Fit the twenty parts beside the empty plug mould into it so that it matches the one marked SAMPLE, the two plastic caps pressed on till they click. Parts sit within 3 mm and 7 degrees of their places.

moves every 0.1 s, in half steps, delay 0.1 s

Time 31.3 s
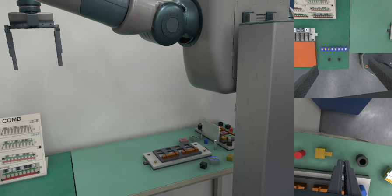C514 R636644578500600500534500406005e687514553 L408521458500600500588500547128e419458374

R459382478
R435384467
R410402458e485482517
R388424450e460496539
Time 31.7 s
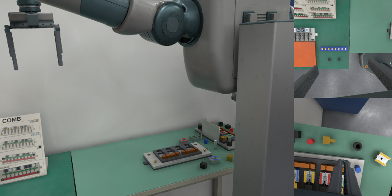C514 R626622573500600500534500406005e692506551 L408521458500600500588500547128e419458374

R374450445e434510558
R368470441
R366486439500500500500
R364494439
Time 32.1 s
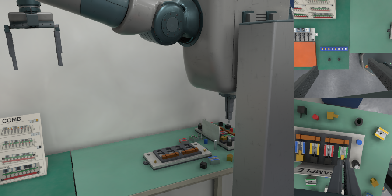C514 R606616565500600500534500406005e683507558 L408521458500600500588500547128e419457374

R364498437e373544565
R364500437e366546559
R366506439e356548551
R366518439e352556538
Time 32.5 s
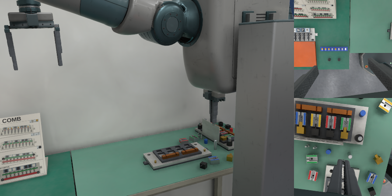C514 R582616555500600500534500406005e662515570 L408521458500600500588500547128e419458374

R372536441e353562524
R382558445e360570509
R402580454e382572495
R429598465
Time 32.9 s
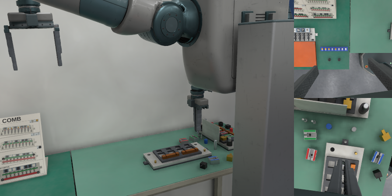C514 R559623545501600500534499406005e636526575 L408522458500600500588500547128e419458374

R459598478
R482584489
R496558498
hold
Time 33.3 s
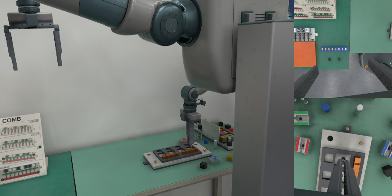C514 R551640541500600500534500406005e623539572 L408521458500600500588500547128e419458374

hold
hold
hold
hold
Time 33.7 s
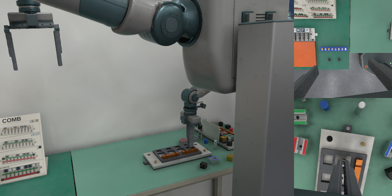C514 R551642542500600500534500406005e623540571 L408522458500600500588500547128e419458374

hold
R504498500
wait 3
R502500498
R502502496
R502506496
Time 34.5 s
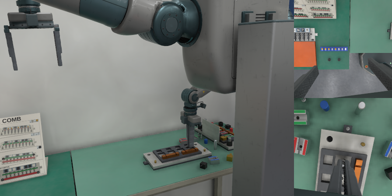C514 R552642542500600500534500406005e624540571 L408522458500600500588500547128e419458374

R504510498
R504512498
R502512498
R502514498
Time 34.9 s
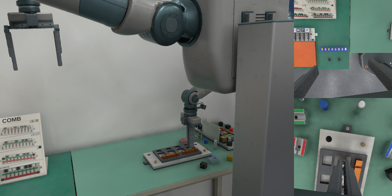C514 R552643541500600500534500406005e623541571 L408522458500600500588500547128e419458374

R502512500
R502508500
hold
hold
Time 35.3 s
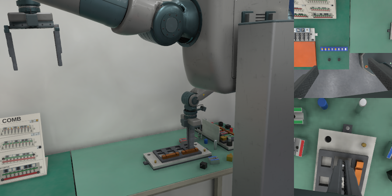C514 R552646541500600500534500406005e623542570 L408522458500600500588500547128e419458374

R502500498500502500510
R502500498500500500507
R502498500
R504478502
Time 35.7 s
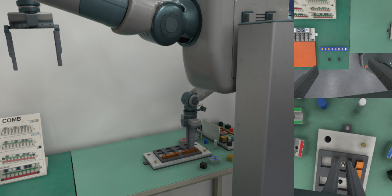C514 R552646541500600500534500406013e623542570 L408522458500600500588500547128e419458374

R508456506
R521444531
R538446561500500500514e545444522
R556460594e563436520
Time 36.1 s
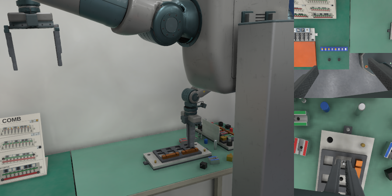C514 R553639544500600500534500406013e628536573 L408522458500600500588500547128e419458374

R568476615e571440515
R573490625e574448507
R573498629e566460501
R569510623e552470498
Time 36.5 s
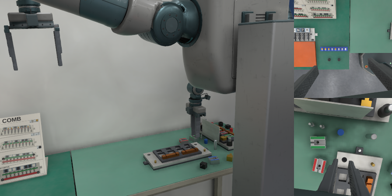C514 R563635561500600500534500406026e638528574 L408522458500600500588500547128e419458374

R564522611e538484495
R549534580e518500495
R532540549e504512494
R517532523e496514496
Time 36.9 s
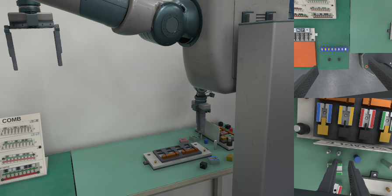C514 R575639582500600499534499406026e645525573 L408521458500600500588500547128e419458374

hold
hold
hold
hold
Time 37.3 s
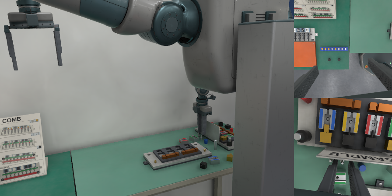C514 R576643584500600500534500406026e645526573 L408522458500600500588500547128e419458374

hold
R500512500
R498524502
R498528502
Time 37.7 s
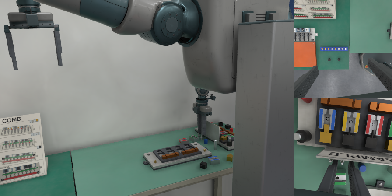C514 R576644584500600500534500406026e645527573 L408521458500600500588500547128e419458374

R498522500
R500512498
R502506498502500500473
hold
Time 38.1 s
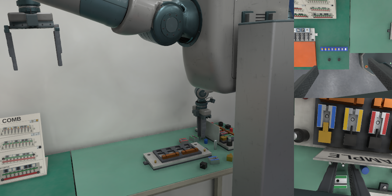C514 R575648584500600500534500406009e643529572 L408522458500600500588500547128e419458374

hold
hold
R502494498
R500474496
R494448490
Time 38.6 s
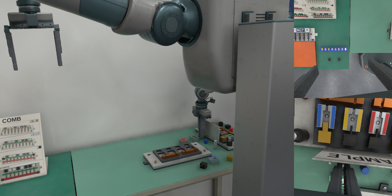C514 R576647584500600500534500406005e643529572 L408522458500600500588500547128e419458374

R475428467
R456422438
R435436411e463486515
R424454395e441502514
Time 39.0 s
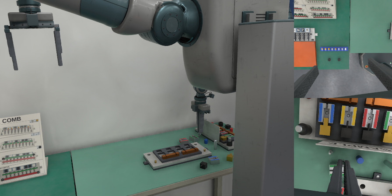C514 R570636577500600501534501406005e643525574 L408521458500600500588500547128e419458374

R414474385e422522509
R412488383e412536503
R413502381e402544496
R414510383500502502500e396548490
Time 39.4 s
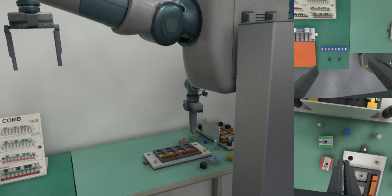C514 R555631558501600501534501406005e628530575 L408522458500600500588500547128e419458374

R422524391
R432536405
R454546436
R475548465
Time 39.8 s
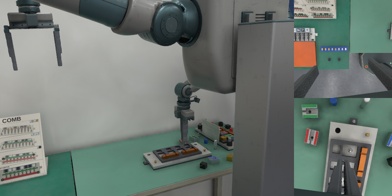C514 R542635541500600501533501406005e615537573 L408522458500600500588500547128e419458374

R493534486
hold
hold
hold
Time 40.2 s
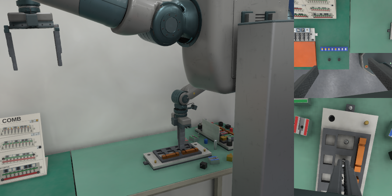C514 R539642537500600501533501406005e610542570 L408522458500600500588500547128e419458374

hold
hold
R502502498
R504504498
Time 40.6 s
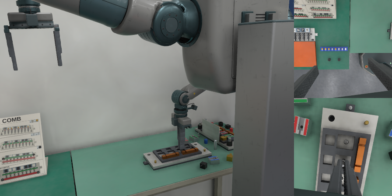C514 R539642537500600501533501406005e610542570 L408522458500600500588500547128e419458374

R504508498
R504510498
R502512498
R502512498
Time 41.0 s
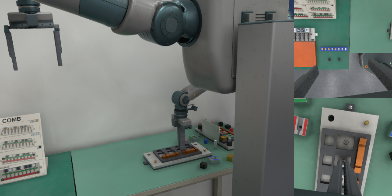C514 R539643537500600501533501406005e610544569 L408522458500600500588500547128e419458374

R502512498
R502510498
hold
R502502500
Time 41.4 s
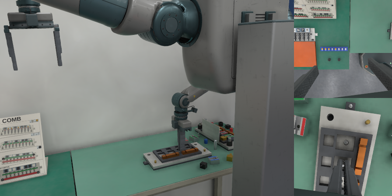C514 R539646537500600501533501406005e610545569 L408522458500600500588500547128e419458374

hold
hold
R502500500500500500510
R502500500500500500507
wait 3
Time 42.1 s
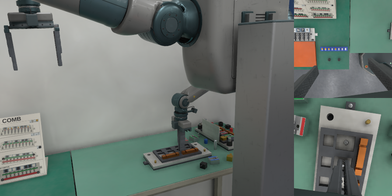C514 R539646537500600500533500406005e610545569 L408522458500600500588500547128e419458374

hold
hold
hold
R504486498
R504462502
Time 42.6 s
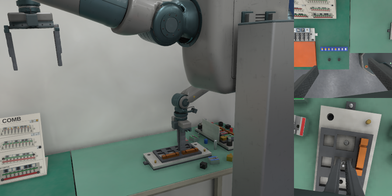C514 R539646537500600500533500406012e610545569 L408522458500600500588500547128e419458374

R513444519
R530440547e537446529
R551452580
R568470607
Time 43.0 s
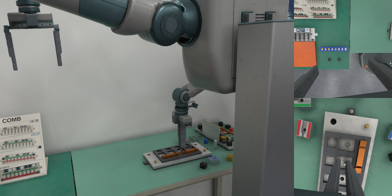C514 R541638540500600501533501406012e613540572 L408522458500600500588500547128e419458374

R577486621498500500514
R583494631
R583498631
R583502633e568462503
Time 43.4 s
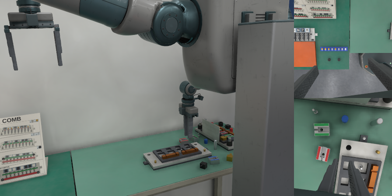C514 R555635563500600500533500406026e632528575 L408521458500600500588500547128e419458374

R579508627e556468500
R575518621e542480498
R564528601e524494497
R545538570e508510494
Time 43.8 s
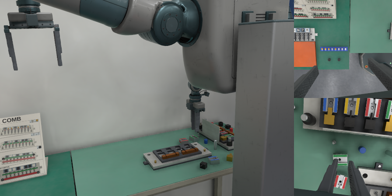C514 R567636582500600499533499406026e640524575 L408521458500600500588500547128e419458374

R527536539
R513522517
R506508504
hold
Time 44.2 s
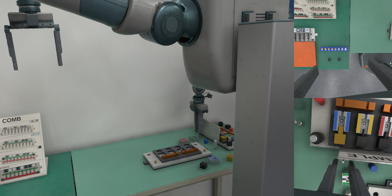C514 R573642592500600499533499406026e641526574 L408521458500600500588500547128e419458374

hold
hold
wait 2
R500500498
hold
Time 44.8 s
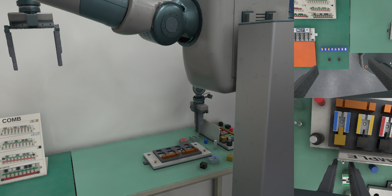C514 R573643592500600500533500406026e641526574 L408522458500600500588500547128e419458374

hold
hold
R502510498
R502522498
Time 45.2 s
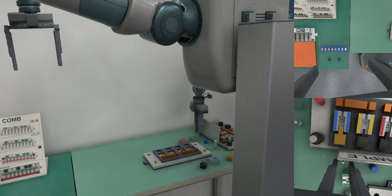C514 R573643592500600500533500406026e641526574 L408522458500600500588500547128e419458374

R502528498
R502522498
R504512500
R504506498500500500473
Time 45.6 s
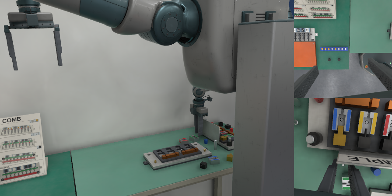C514 R573647592500600500533500406026e639529573 L408522458500600500588500547128e419458374

hold
hold
hold
R500494498
R498474494
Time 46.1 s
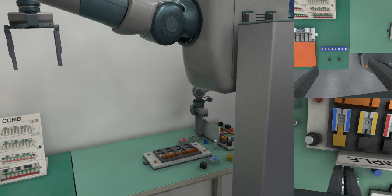C514 R573648592500600500533500406005e639529573 L408522458500600500588500547128e419458374

R491448486
R472432459
R449430430
R430446403e459490512
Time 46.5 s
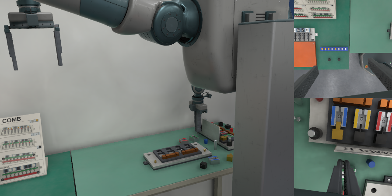C514 R570639588500600500533500406005e641526574 L408521458500600500588500547128e419458374

R418462389e438504512
R412478383500498500500e422518507
R411488380e414530501
R411496378e406534496
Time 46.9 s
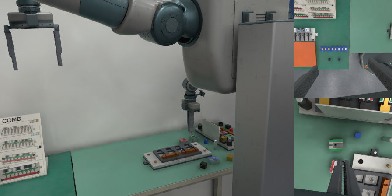C514 R555633569500600500534500406005e632526576 L408522458500600500588500547128e419458374

R411498378
R411498378
R413502381
R420514391
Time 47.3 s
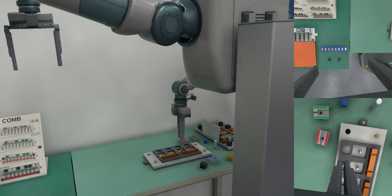C514 R539633548500600500534500406005e615532575 L408522458500600500588500547128e419458374

R432526405
R454540434
R477546463
R492534488
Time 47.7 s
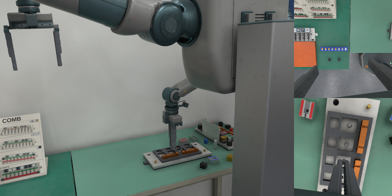C514 R527639532500600500534500406005e598543568 L408522458500600500588500547128e419458374

R500516496
hold
hold
hold
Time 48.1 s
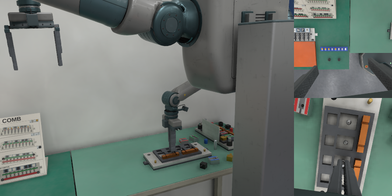C514 R527641532500600500534500406005e598544567 L408521458500600500588500547128e419458374

hold
R500502500
R500504500
R500508500
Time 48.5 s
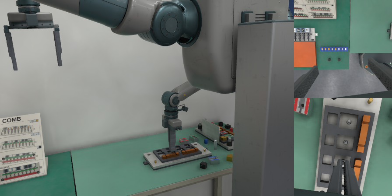C514 R526642532500600500534500406005e598544567 L408522458500600500588500547128e419458374

R502510500
R502512500
R502514500
R502514500
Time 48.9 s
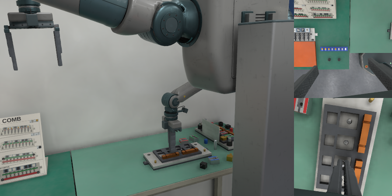C514 R526644532500600500534500406005e598545567 L408522458500600500588500547128e419458374

R502510498
R502506498
hold
hold
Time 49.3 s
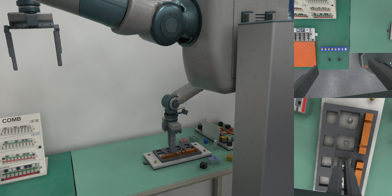C514 R526646532500600500534500406005e598546566 L408522458500600500588500547128e419458374

R502500498500500500510
R502500498500500500507
R502498500e494492504
R504478502500498500500
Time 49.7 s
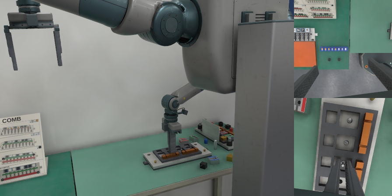C514 R526646532500600500534500406012e597546566 L408522458500600500588500547128e419458374

R506454506500496500500
R519436527500484500500
R534430555500470500500
R553442588500458500500
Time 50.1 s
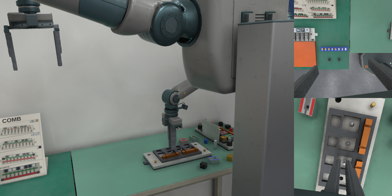C514 R528638535500600500539500408012e598542569 L408522458500600500588500547128e419458374

R566458611500452500514
R573474625502448500500
R575484629502446500500
R577492629502444500500e573440521
